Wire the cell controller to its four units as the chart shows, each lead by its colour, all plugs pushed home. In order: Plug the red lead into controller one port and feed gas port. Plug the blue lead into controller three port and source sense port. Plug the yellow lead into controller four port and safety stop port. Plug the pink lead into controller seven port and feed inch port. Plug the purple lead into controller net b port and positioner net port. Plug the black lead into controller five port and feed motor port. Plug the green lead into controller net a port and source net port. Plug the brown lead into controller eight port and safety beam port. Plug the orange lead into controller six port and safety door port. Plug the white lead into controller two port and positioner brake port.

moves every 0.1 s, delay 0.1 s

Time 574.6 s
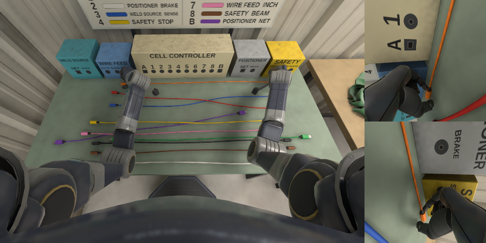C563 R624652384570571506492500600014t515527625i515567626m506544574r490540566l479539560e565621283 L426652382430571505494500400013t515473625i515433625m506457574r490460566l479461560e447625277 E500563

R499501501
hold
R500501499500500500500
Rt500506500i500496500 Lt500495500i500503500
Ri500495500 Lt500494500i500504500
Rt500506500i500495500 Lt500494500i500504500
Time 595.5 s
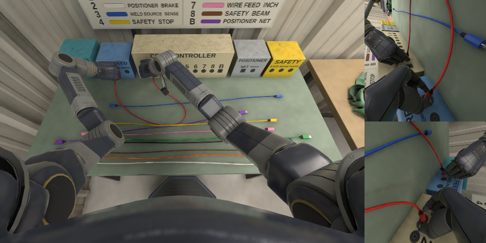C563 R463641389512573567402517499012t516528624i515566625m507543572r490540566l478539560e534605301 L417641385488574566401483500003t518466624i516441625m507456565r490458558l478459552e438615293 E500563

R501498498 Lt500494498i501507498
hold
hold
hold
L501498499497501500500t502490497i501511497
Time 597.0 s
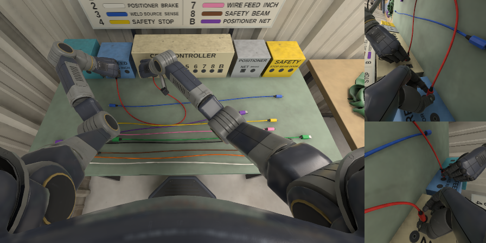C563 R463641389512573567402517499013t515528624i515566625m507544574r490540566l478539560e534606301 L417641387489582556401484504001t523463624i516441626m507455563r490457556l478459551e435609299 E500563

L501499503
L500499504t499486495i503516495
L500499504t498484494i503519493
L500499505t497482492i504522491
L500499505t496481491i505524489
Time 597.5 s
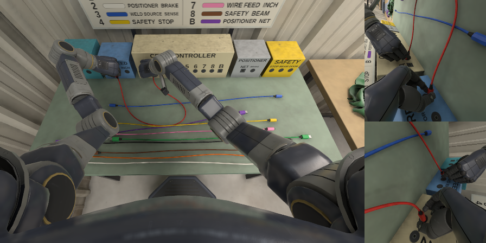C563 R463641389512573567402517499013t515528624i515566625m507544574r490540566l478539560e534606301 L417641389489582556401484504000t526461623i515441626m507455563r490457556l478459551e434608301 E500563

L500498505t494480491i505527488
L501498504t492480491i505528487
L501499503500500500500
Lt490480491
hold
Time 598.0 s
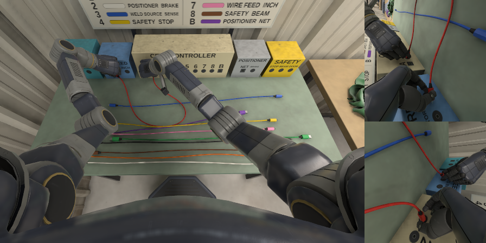C563 R463641389512573567402517499013t515528624i515566625m507544574r490540566l478539560e534606301 L417641390489582556401484504000t530459622i516443626m507455563r490457556l479459551e434607302 E500563

hold
L499498500t495490497i502514495
L498498498500500500500t500501500i500501500
Lt500502500i500499500
L500498498t500503500i500497500
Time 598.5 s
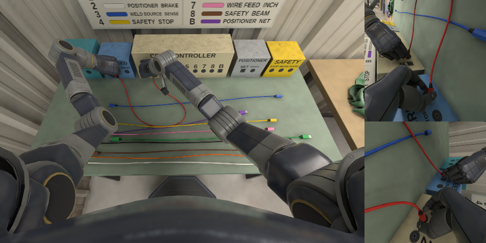C563 R463641389512573567401517499013t515528624i515566625m507544574r490540566l478539560e534605301 L417641390489582556401484504000t531460622i516442626m507455563r490457556l478459551e433607301 E500563

L501497494503500500500t499503500i500497499
L502496489506499500500t495509501i499492499m500500502r500501502l500501502
L503495487508499501500t490509502i499493500m500499504r500502504l500501504
L503494489510499501500t489508502m500501504r500501503l501502504
L503495492509499501500t491505501m499502507r500501506l501501504
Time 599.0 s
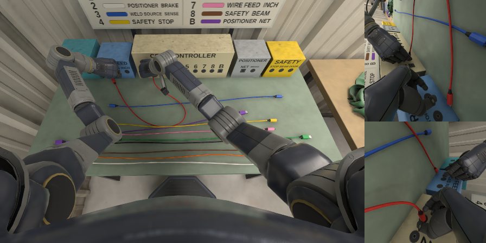C563 R463641389512573567402517499013t515528624i515566625m507544574r490540566l478539560e534606301 L417639386488576564401483502011t524470623i515433625m507455566r490459559l478460554e436612296 E500563

L502496494507500500500t494503501l500500503
L501498496504500500500m499499504r500501505l500500503
L501499498t498501500m500500502
Lm500500502l500500502
Lt499500500m500500502
Lm500500502l500500501
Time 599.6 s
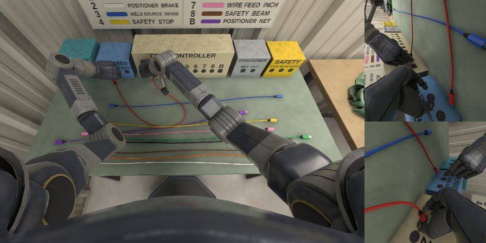C563 R463641389512573567402517499013t515528624i515566625m507544574r490540566l478539560e534606301 L418637384487570570401483499014t516474624i515432626m506457573r490460566l478460559e438616291 E500563

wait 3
R501497497
R501487489
R502476480500502500500
R502470470500507500500
R504470461500511500500
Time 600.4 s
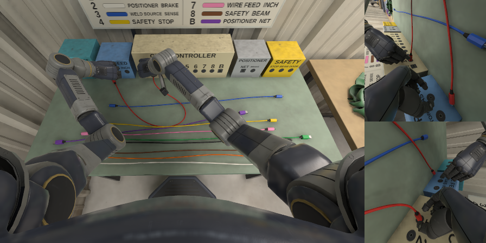C563 R463636385513573567401517500013t515528624i515566625m507544574r490540566l478539560e535608299 L418637384487570570401483499014t515474625i515432626m506457574r490460566l478461559e438616291 E500563

R512473457501511500500
R520476457502510499500
R525478458502508499500
R526480461502506499500
R522484467502504499500
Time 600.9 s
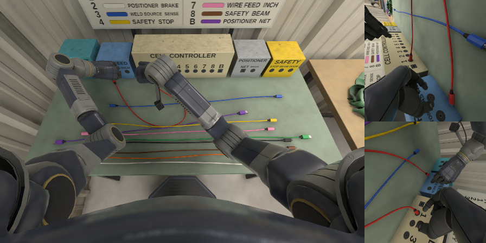C563 R471621363524572566403517518013t515528624i515566625m507544574r490540566l478539560e539617290 L418637384487570570401483499014t515474625i515432626m506457574r490460566l478461559e438616291 E500563

R517488475501503499500
R510493486501503499500
hold
R501500499
hold
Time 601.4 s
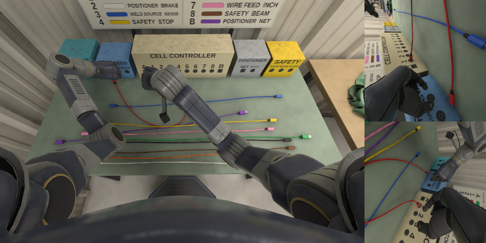C563 R479616352528569566404517523013t515528624i515566625m507544574r490540566l478539560e542621284 L418637384487570570401483499014t515474625i515432626m506457574r490460566l478461559e438616292 E500563

R504499499 Lt500499500i500502500
R516496498499503500500 L500498499500497499500t500494499i501506499m500500499
R531494497499506501500 L499499499500495498500t500499500i500501500m500499500
R543492497500508501500 L498499499501493498500
R550491497499509500500 L498499499501492498500i499498500m500500501
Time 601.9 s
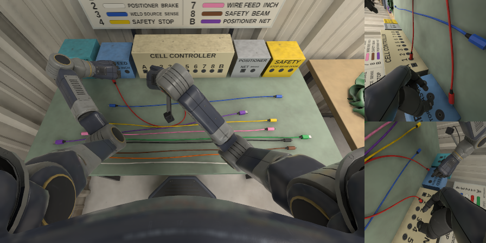C563 R486615352531570564405517527013t515528624i515566625m507544574r490540566l478539560e544622283 L417637384486570570401484496009t515470624i516436625m506457573r490460566l478461559e439617291 E500563

R552491496499510501500 L498499500500491498500
R552492495499511501500 L497499500500491497500e507501499
R553493495500511501500 L497500499501491497500
R552493495500511501500 L498500500501492497500
R553494494500512501500 L498499500501491498500
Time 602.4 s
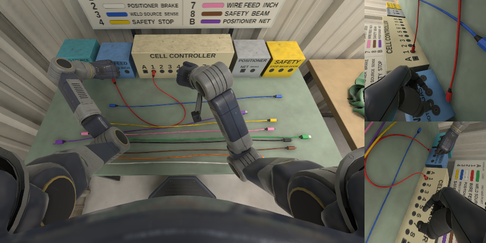C563 R514611349541572557412515545013t515528624i515566625m507544574r490540566l478539560e551626275 L415638385478571567403490479012t515472625i515434625m506457574r490460566l478461559e442619289 E500563

R553495494501512501500 L498499500501491498500
R552497494501511502500 L498499500501491498500
R552498493501511502500 L498499501501491497500
R552501493502511502500 L498500501501491497500
R552505493503510502500 L497500500502492498500
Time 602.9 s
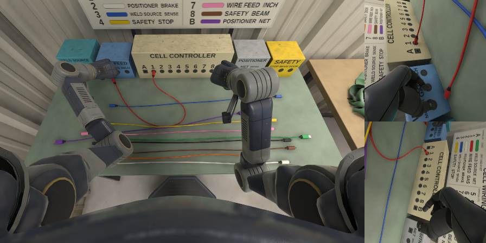C563 R543609346549573548423511563013t515528624i515566625m507544574r490540566l478539560e555629267 L413638385470571564407495463012t515472625i515434625m506457574r490460566l478461559e444620287 E500563

R549510492504509502500 L497500499502492498500
R544514492505508502500 L498501500501492498500
R537515493505506502500 L499501500501494499500
R528512495505504501500 L499500500501496499500
R515507497
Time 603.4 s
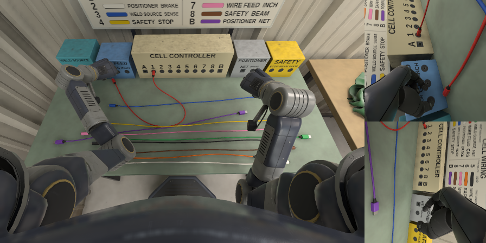C563 R569615342553572545433502574013t515528624i515566625m507544574r490540566l478539560e553631251 L411638386464571560414499449012t515472625i515434625m506457574r490460566l478461559e446622284 E500563

R504502498501501500500 L500500500501499500500
hold
L500499499500500500500
hold
hold
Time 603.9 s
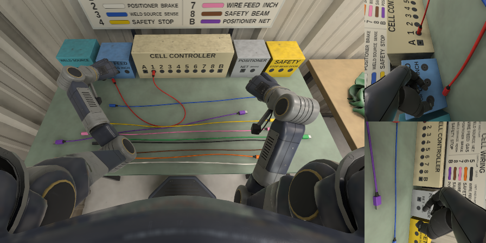C563 R573616342554571546435500576013t515528624i515566625m507544574r490540566l478539560e552631247 L411639386463571560415500447012t515472625i515434625m506457574r490460566l478461559e446622284 E500563

hold
hold
R499500500
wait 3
L500512499
L499524498
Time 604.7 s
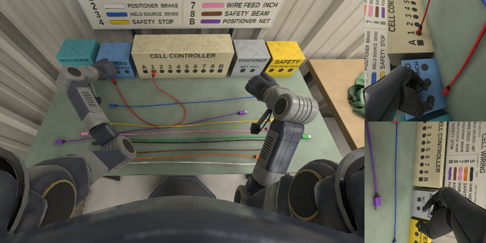C563 R572617342554571546435500576013t515528624i515566625m507544574r490540566l478539560e552631247 L411639386463571560415500447012t515472625i515434625m506457574r490460566l478461559e446622284 E500563

L499526498500501500500
L499522499
L500518499
L500514498
L500507498
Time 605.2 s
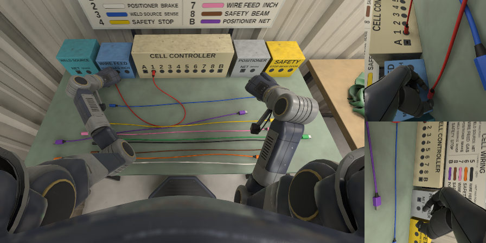C563 R572617342554571546435500576013t515528624i515566625m507544574r490540566l478539560e552631247 L411651386464571560414500448012t515472625i515434625m506457574r490460566l478461559e446623281 E500563

hold
Lt501500500
Lt501495500i501504500
Lt501494500
Li501505500
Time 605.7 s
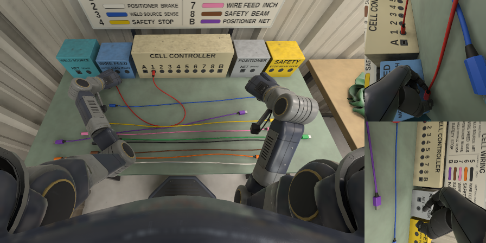C563 R572617342554571546435500576013t515528624i515566625m507544574r490540566l478539560e552631247 L411653386463571561414500448010t514470625i515435625m506457574r490460566l478461559e446624280 E500563

Lt500495500i500505500
Lt500495500i500506500
Li500506500
Lt501497499i501505499
Lt501492497i501509496m500500498r500500499l501500499
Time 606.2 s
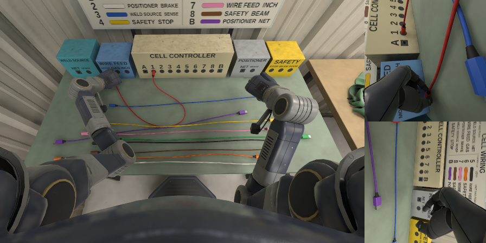C563 R572617342554571546435500576013t515528624i515566625m507544574r490540566l478539560e551631247 L411653386464571561414500448003t514465625i515439627m506457574r490460566l478461559e446624281 E500563

Lt502487495i503514494m500500497r500500497l501500497
Lt502486495i503514495m500500497
Lm500500497r500500497
Lm500500497r500500497l500500498
Lt501488496m500500497l500500498
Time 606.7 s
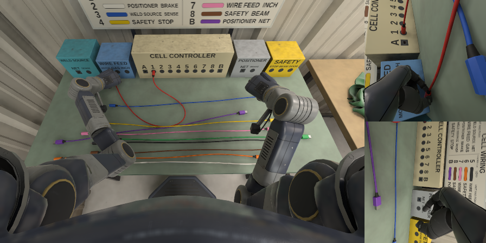C563 R572617342554571546435500576013t515528624i515566625m507544574r490540566l478539560e552631247 L411653386464571561414500448001t515464624i516439625m506456571r491460562l479460556e446624280 E500563

Lm500500497r500500497l500499498
hold
L500499498m500500497r500499497l500499498
L500487496
L500474493499502501500t501490497i501512496m500500497l500499498
L502474492499507502500t501494498i500508497r499499499l500499498
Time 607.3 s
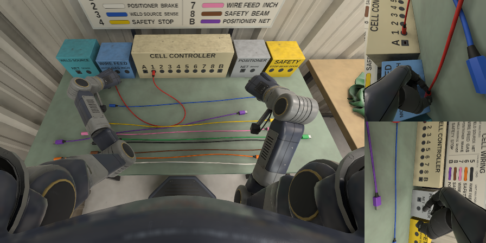C563 R572617342554571546435500576013t515528624i515566625m507544574r490540566l478539560e552631247 L411651385464571560414500448001t515464624i517439626m507456566r491459558l479459553e446624280 E500563

L504483491499511503500i500507498m500499499l500500499
L506490491498513504500t501495498r499498500
L506494492498514504500i501506499l500500501
L506496492499514504500m500500501r500499501e497496507
L506498492499513504500r500500501l501500501
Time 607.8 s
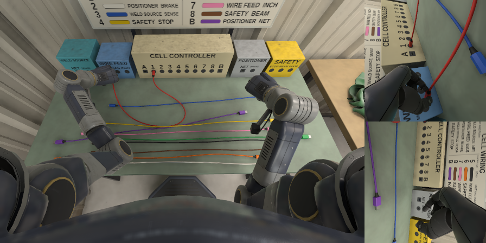C563 R572617342554571546435500576013t515528624i515566625m507544574r490540566l478539560e552631247 L413642381472571565406493467003t515465624i516440625m507455564r490458557l478459552e443623282 E500563

L506498493499513504500
L505497494499513504500
L505498496499512504500
L505499499499511504500
L504501508499508503500
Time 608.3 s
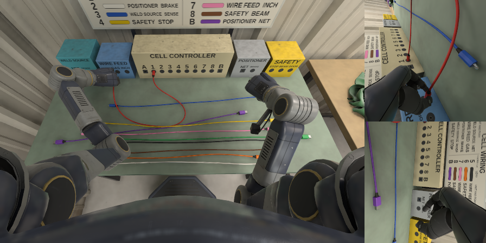C563 R572617342554571546435500576013t515528624i515566625m507544574r490540566l478539560e552631247 L417641378483570569402485491003t515465624i516439626m507456565r490458558l479459552e441621285 E500563

L502503515500504501500
L500502511
L500500502500500500500
Lt501494499m500500501
hold
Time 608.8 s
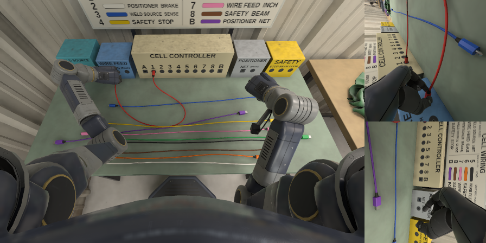C563 R572617342554571546435500576013t515528624i515566625m507544574r490540566l478539560e552631247 L418642383487570570402482499003t515465624i516439626m507456565r490458558l479459552e439618289 E500563

hold
hold
L500499503499502500500t501492498i501508497
L499498505498504500500t501488496i502513495m500500499
L499498505498504500500t501487496m500500498r500500499l500500499
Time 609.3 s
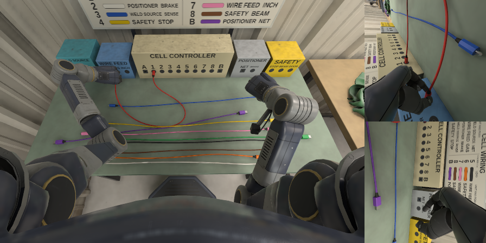C563 R572617342554571546435500576013t515528624i515566625m507544574r490540566l478539560e552631247 L418642383487570570402482500002t516465624i516440626m507456566r490458558l479459552e439618290 E500563

L500498504498503500500r500499498
L500498503499502500500
L500498503m500499499
L500499503
L500499503
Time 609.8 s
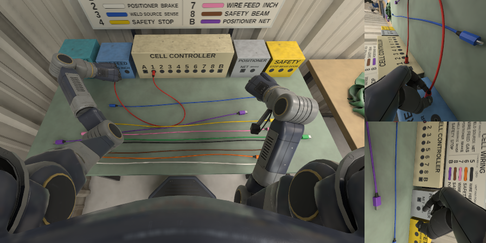C563 R572617342554571546435500576013t515528624i515566625m507544574r490540566l478539560e552631247 L418642386491572569402483506002t516465624i516440625m507455564r490457557l478459551e437614294 E500563

L500499503
L500499504t500484495i502515495
L500499505t501481493i503518493
L500499506t500479492i503520492
L500499506t501477490i504523490
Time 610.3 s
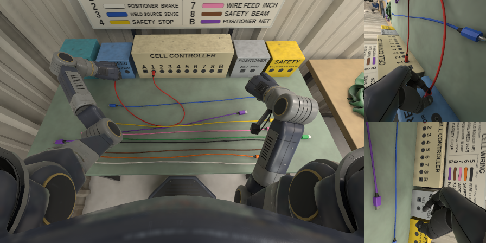C563 R572617342554571546435500576013t515528624i515566625m507544574r490540566l478539560e552631247 L417642388491573568402483506002t517464624i516440625m507455563r490457556l478459551e436613296 E500563

L500499507t500475489i504526489r500500499l500499499
L500499508t500474488i505527487
L499499508
hold
L500499505
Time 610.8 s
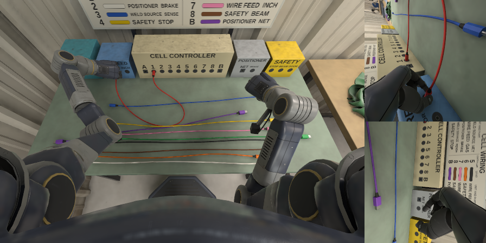C563 R572617342554571546435500576013t515528624i515566625m507544574r490540566l478539560e552631248 L417642390491573568402483506001t518463624i517440625m507455563r490457556l478458550e435612297 E500563

hold
hold
L500500502t499487495i501515495
L500501499500500500500t499500500i500501500
Lt500501500i500498500
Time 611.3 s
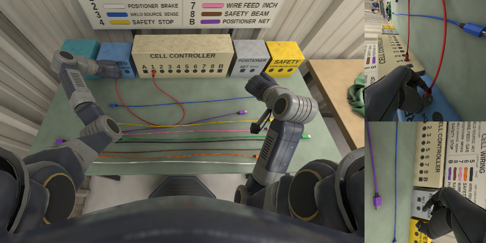C563 R572617342554571546435500576013t515528624i515566625m507544574r490540566l478539560e552631248 L417642390491573568402483506001t518463624i517440625m507455563r490457556l478458550e435612297 E500563

L500499499t501502500i501497500
R501500499500501500500 L500489490500499500500t500503500i500497500
R505501501500502500500 L501477480500498500500t499506500i499496500m500501503r500501502l500501501
R516504511500508501500 L502473474499494501500m500501506r500503503l501503503
R527507520499514501500 L503477472499489501500t498504500i499499500r500501505l500502504
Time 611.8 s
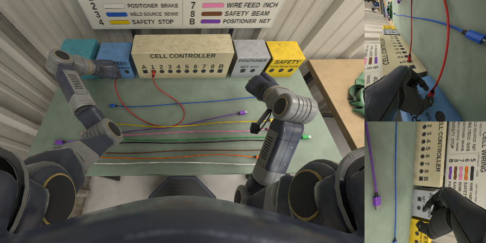C563 R573617342554571545436500577013t515528624i515566625m507544574r490540566l478539560e552631247 L417637385490573568402483504008t517468624i517435626m507455564r490457556l478458551e437614294 E500563

R528509522499514500500 L503485477499485500500m499500506r500501503l501502506
R524509518500512500500 L503491483499483499500m499499503r500499505
R519508513501510500500 L503495488500482499500i499500500m500500502r500501505l501500504e515510485
R516506509500508500500 L502498489500482499500m500500502l500500502
R514506506500507500500 L501499491500481499500r500500502l500500502
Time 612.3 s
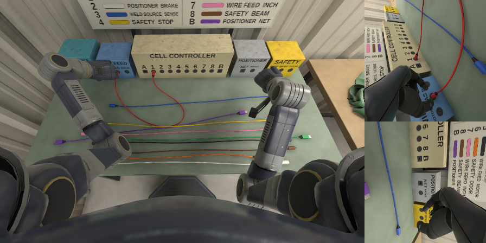C563 R587622352563572530456500590013t515528624i515566625m507544574r490540566l478539560e555631256 L418630374472574561404483477012t516472624i516434626m506455571r490459563l479461558e444621285 E500563

R514506506501506500500 L502499492501481499500m500500502r500500501
R513506506501506500500 L502500493501482499500r500500501
R512506504500506500500 L501501493501482499500
R511506504500505499500 L501501494501482499500m500501501
R511506504500505499500 L502501494501481499500
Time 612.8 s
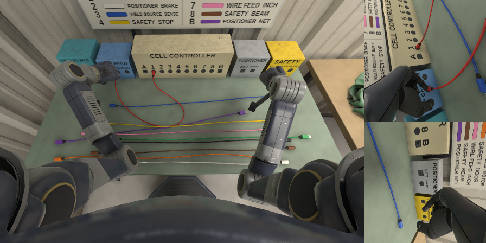C563 R594626356566572522467500595013t515528624i515566625m507544574r490540566l478539560e556630259 L418630369454574549418485445012t516472624i515434626m506456573r490460566l479461560e449626276 E500563

R512505504500505500500 L502501494501481499500
R512505504500505500500 L502501493501482499500
R512506504500505500500 L502501493501482500500
R511507504501505500500 L501502493502482500500
R512507504501506499500 L501503492502482499500
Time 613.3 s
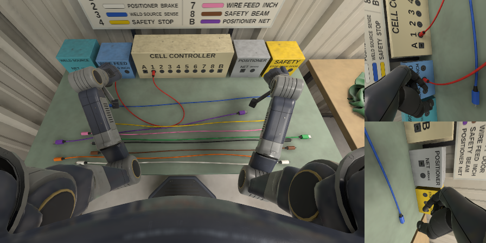C563 R601629358568572516477501597013t515528624i515566625m507544574r490540566l478539560e557629262 L418631365440574531443487419012t516472624i515434626m506457574r490460566l479461560e452628269 E500563

R512507505500506499500 L501504491502481499500
R513507506500506500500 L501505489503481500500
R514508506501507500500 L501508487503482501500
R514511506501508499500 L501511483504483501500
R514511507500508499500 L501514479505484502500
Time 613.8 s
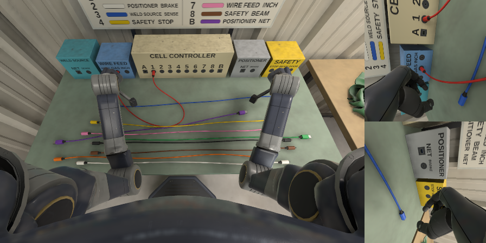C563 R608634361569572508489500599013t515528624i515566625m507544574r490540566l478539560e558629265 L418634360433573512474492404012t516472624i515434626m506457574r490460566l479461560e453629263 E500563

R513510506500507499500 L500512480505487502500
R510508504501506500500 L500509485505491502500
R505504502 L500505491503495501500
R501500500500501500500
R500499499
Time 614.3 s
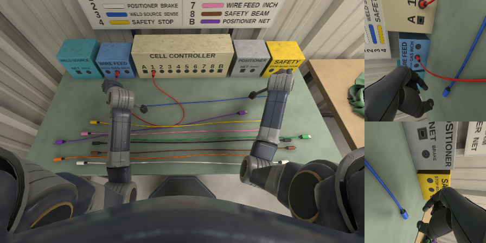C563 R615639364570571500501500600013t515528624i515566625m507544574r490540566l478539560e559627269 L419639351429571504495500400012t516472624i515434626m506457574r490460566l479461560e450631252 E500563

hold
L499500499
hold
L499501499
L498501499
hold
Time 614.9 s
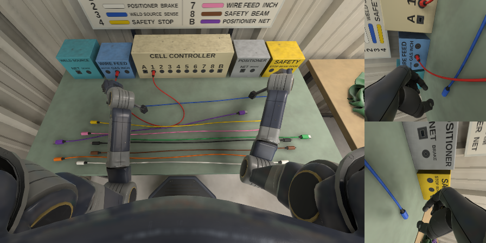C563 R615639364570571499501500600013t515528624i515566625m507544574r490540566l478539560e559627269 L418640351430571503495500400012t516472624i515434626m506457574r490460566l479461560e450631252 E500563

hold
hold
R500512498 L500512498
R501523497500501499500 L500524498
R501526496500502499500 L499526499500500500500
R499522498 L499523499
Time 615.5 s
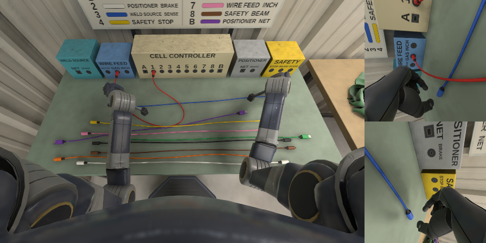C563 R615644364571571499502500600013t515528624i515566625m507544574r490540566l478539560e558628267 L418645350430571503496500400012t516472624i515434626m506457574r490460566l479461560e449631250 E500563

R499518498 L500519499
R500513499 L500514499
R500507499 L500507499
hold
Rt501503500i500498500
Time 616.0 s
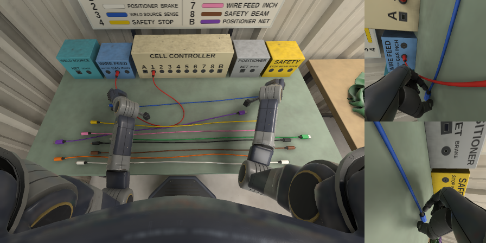C563 R615653364571570498503500600012t514528624i515566625m507544574r490540566l478539560e557629266 L418653351429571504496501400011t514472624i515434626m506457574r490460566l479461560e448631248 E500563

Rt501508498i501493498m500500498r500500498l500500498 Lt501497501i501505500
Rt502513497i502489497m500500497r500500497l501500497 Li501506500
Rt502512497i502488497m500500497 Lt501496500i501506500
Rm500500497r500500497l501501497 Lt501494500i501508500
Rt501507498i501491498m500500497r500500497 Lt501494499i501509499
